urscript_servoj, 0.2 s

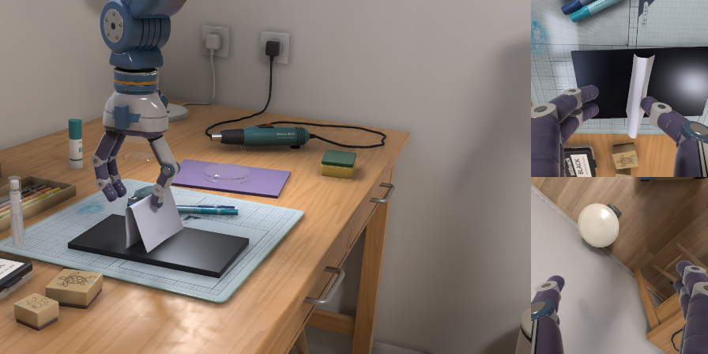R joints 121 24 66 -14 -53 -103, 626 -421 191, 1 1 -100, -1 100 1, 126, tips 0 -75 146, 12 74 147, -12 74 147. L joints 113 43 67 -23 -42 20, 530 548 80, 0 0 -100, -73 -68 0, 49, tips 0 34 146, 12 -32 147, -12 -33 146. Torso joints 762. Camera -349 775 403, 85 -42 -31, -42 -90 6
servoj([2.1172, 0.4264, 1.1550, -0.2522, -0.9167, -1.8045]) # right
rq_move(0) # right
set_thumb([0.000, -0.075, 0.146]) # right
set_index([0.012, 0.074, 0.147]) # right
set_middle([-0.012, 0.074, 0.147]) # right
servoj([1.9776, 0.7528, 1.1742, -0.3979, -0.7304, 0.3430]) # left
rq_move(155) # left
set_thumb([0.000, 0.034, 0.146]) # left
set_index([0.012, -0.032, 0.147]) # left
set_middle([-0.012, -0.033, 0.146]) # left
set_torso([0.762])

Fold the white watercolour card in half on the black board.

servoj([2.1163, 0.4260, 1.1537, -0.2518, -0.9175, -1.8046]) # right
servoj([1.9203, 0.7281, 1.0704, -0.3120, -0.7769, 0.2772]) # left
rq_move(153) # left
set_index([0.012, -0.033, 0.147]) # left
set_middle([-0.012, -0.034, 0.146]) # left
